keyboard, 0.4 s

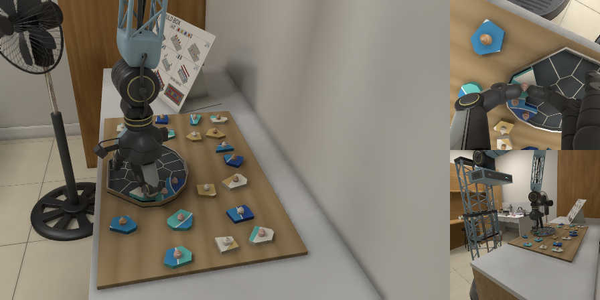R -163 568 692, 0 100 1, -53 -1 85, 8, tips 0 -17 158, 30 112 167, 0 13 161, -30 111 168. Base. Camera 615, 3 54 84, 100 -6 0

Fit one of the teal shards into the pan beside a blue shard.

> f9 s2 x8
